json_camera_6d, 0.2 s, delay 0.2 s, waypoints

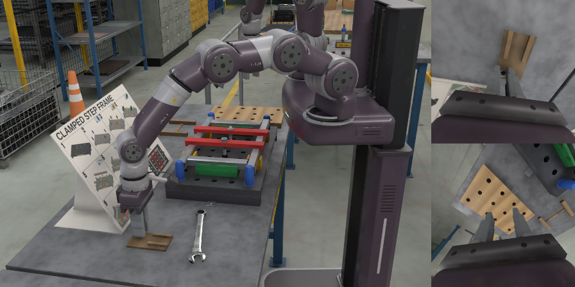R 134 -262 1727, 3 91 41, -76 29 -58, 42. L -184 211 1122, 3 91 41, -21 40 -89, 16. Base. Camera 643, -3 -91 -40
{"right": {"position": [0.134, -0.262, 1.727], "rotation": [0.649, 0.293, -0.702, -0.760, 0.287, -0.583], "gripper": 0.042}, "left": {"position": [-0.184, 0.211, 1.122], "rotation": [0.977, 0.054, -0.204, -0.209, 0.404, -0.891], "gripper": 0.016}, "base": [0.000, 0.000, 0.000]}

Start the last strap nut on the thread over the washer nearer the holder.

{"right": {"position": [0.135, -0.262, 1.728], "rotation": [0.649, 0.293, -0.702, -0.760, 0.287, -0.583], "gripper": 0.042}, "left": {"position": [-0.186, 0.180, 1.108], "rotation": [0.977, 0.056, -0.203, -0.209, 0.403, -0.891], "gripper": 0.008}, "base": [0.000, 0.000, 0.000]}
